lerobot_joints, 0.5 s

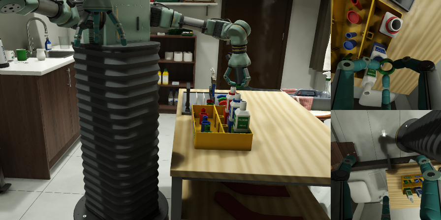R joints 112 71 -82 125 -120 140 95, 339 -344 438, 0 0 -100, 0 100 0, 142, tips 0 -82 147, 71 41 147, -71 41 147. L joints 76 40 -78 93 -147 118 102, 545 256 220, 6 11 -99, -2 99 11, 33, tips 0 26 133, 20 -11 132, -22 -12 132. Torso joints 488. Base. Camera 1130 -933 525, -62 72 -31, 75 66 1
{"right_j1.pos": 112.4, "right_j2.pos": 70.7, "right_j3.pos": -82.0, "right_j4.pos": 125.1, "right_j5.pos": -120.2, "right_j6.pos": 139.9, "right_j7.pos": 95.0, "right_grip.pos": 100, "right_thumb_x.pos": 0.0, "right_thumb_y.pos": -81.8, "right_thumb_z.pos": 146.7, "right_index_x.pos": 70.7, "right_index_y.pos": 40.8, "right_index_z.pos": 146.7, "right_middle_x.pos": -70.7, "right_middle_y.pos": 40.8, "right_middle_z.pos": 146.7, "left_j1.pos": 75.7, "left_j2.pos": 40.3, "left_j3.pos": -77.9, "left_j4.pos": 93.4, "left_j5.pos": -147.2, "left_j6.pos": 117.9, "left_j7.pos": 102.4, "left_grip.pos": 23, "left_thumb_x.pos": 0.0, "left_thumb_y.pos": 25.7, "left_thumb_z.pos": 132.9, "left_index_x.pos": 20.5, "left_index_y.pos": -11.2, "left_index_z.pos": 132.3, "left_middle_x.pos": -21.6, "left_middle_y.pos": -12.0, "left_middle_z.pos": 132.5, "t1.pos": 488.5, "forward.pos": 0.0, "left.pos": 0.0, "turn_left.pos": 0.0}

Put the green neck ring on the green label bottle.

{"right_j1.pos": 112.3, "right_j2.pos": 70.7, "right_j3.pos": -81.9, "right_j4.pos": 125.3, "right_j5.pos": -120.1, "right_j6.pos": 139.8, "right_j7.pos": 95.2, "right_grip.pos": 100, "right_thumb_x.pos": 0.0, "right_thumb_y.pos": -81.8, "right_thumb_z.pos": 146.7, "right_index_x.pos": 70.7, "right_index_y.pos": 40.8, "right_index_z.pos": 146.8, "right_middle_x.pos": -70.7, "right_middle_y.pos": 40.8, "right_middle_z.pos": 146.8, "left_j1.pos": 79.7, "left_j2.pos": 17.3, "left_j3.pos": -82.3, "left_j4.pos": 64.9, "left_j5.pos": -144.2, "left_j6.pos": 111.7, "left_j7.pos": 101.5, "left_grip.pos": 13, "left_thumb_x.pos": 0.0, "left_thumb_y.pos": 15.1, "left_thumb_z.pos": 127.0, "left_index_x.pos": 9.2, "left_index_y.pos": -3.6, "left_index_z.pos": 125.3, "left_middle_x.pos": -8.9, "left_middle_y.pos": -4.5, "left_middle_z.pos": 124.9, "t1.pos": 489.1, "forward.pos": -0.2, "left.pos": 0.1, "turn_left.pos": 0.0}
